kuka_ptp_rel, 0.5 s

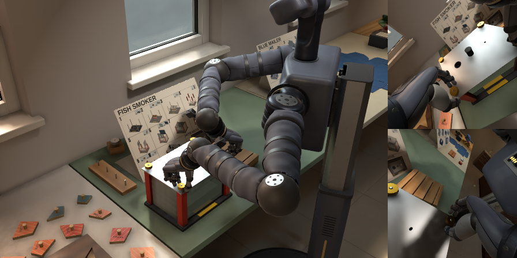R joints 82 -20 -96 86 110 -112 -131, 265 110 184, 0 0 -100, -47 -88 0, 32, tips 15 23 124, 23 70 125, 7 71 125, -10 40 66, -22 39 59. L joints 97 103 -113 141 67 -45 16, 351 311 183, 0 0 -100, -88 47 0, 33, tips 15 -23 124, 24 -70 125, 6 -71 125, -10 -40 66, -21 -39 60. Torso joints 765. Base. Camera -74 1307 1062, 30 -79 -53, -94 -35 -1

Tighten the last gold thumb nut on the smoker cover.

R: PTP_REL {A1 -0.26, A2 0.35, A3 0.23, A4 -0.32, A5 0.45, A6 0.43, A7 1.44}
R: GRIP(19.8)
R: SET_thumb({thumb_x -0.2, thumb_y 7.0, thumb_z 0.0})
R: SET_index({index_x 0.0, index_y -7.2, index_z -0.5})
R: SET_middle({middle_x 0.0, middle_y -6.4, middle_z 0.0})
L: PTP_REL {A1 -0.17, A2 0.09, A3 0.64, A4 -0.49, A5 2.48, A6 0.21, A7 -3.33}
L: GRIP(18.7)
L: SET_thumb({thumb_x 0.3, thumb_y -7.7, thumb_z 0.0})
L: SET_index({index_x -0.1, index_y 7.9, index_z 0.1})
L: SET_middle({middle_x 0.0, middle_y 8.7, middle_z 0.0})
